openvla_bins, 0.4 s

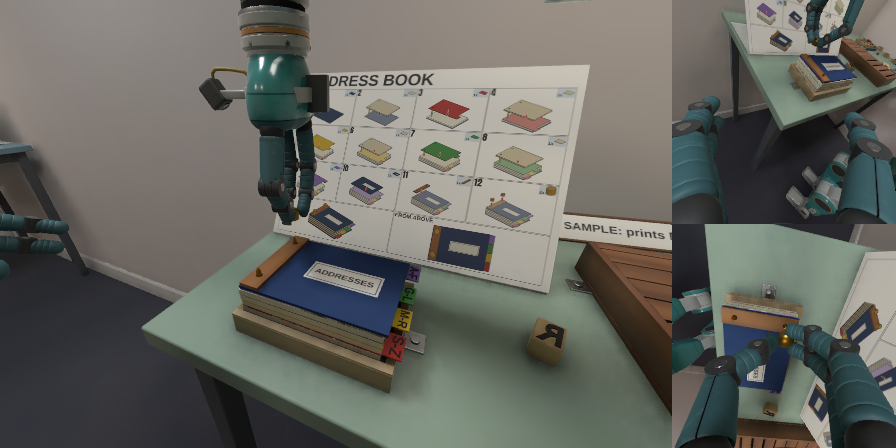R -52 -20 299, 0 89 46, 17 -45 87, 5, tips 0 -12 145, 12 9 146, -12 10 146. L -284 23 233, 79 19 58, 57 11 -81, 126, tips 0 75 145, 12 -74 147, -12 -74 147. Base. Head 6 27. Camera 231, 0 -89 -45

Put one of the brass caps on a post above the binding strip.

127 141 134 126 128 128 0 128 128 128 128 128 128 128 128 128 128 128 128 128 128 128 255 128 128 128 128 128 128 128 128 128 128 128 128 128 128
